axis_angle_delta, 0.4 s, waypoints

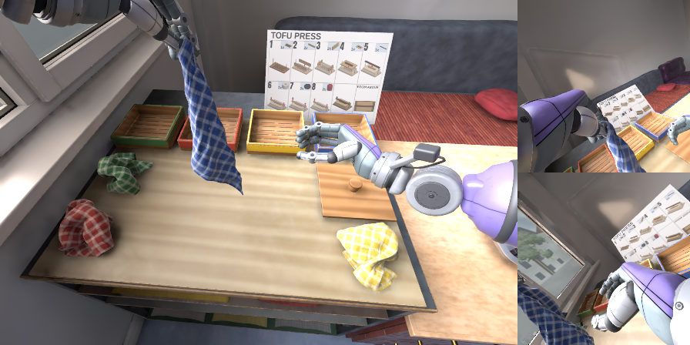R 499 -87 236, 8 98 -17, 100 -8 0, 40, tips 15 19 124, 21 74 125, 4 75 126, -13 74 121. L 520 107 401, 28 -39 -88, -87 28 -40, 0, tips 15 -46 125, 22 -53 126, 3 -48 126, -13 -47 122. Base. Head 0 50. Camera 173 0 539, 64 0 -77, 0 -100 0

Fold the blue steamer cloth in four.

right position: 0.0 0.0 0.0; rotation: 0.04 -0.86 -0.51 0.1; gripper: 4.1; thumb: 0.0 -0.1 0.0; index: 0.0 0.0 0.0; middle: 0.0 0.0 0.0; ring: 0.0 -0.1 0.1
left position: 0.0 0.0 0.0; thumb: 0.6 -4.4 -2.7; index: -0.4 2.7 -1.4; middle: 0.2 1.4 -0.8
base: 0.0 0.0 0.0
head: -0.1 0.0
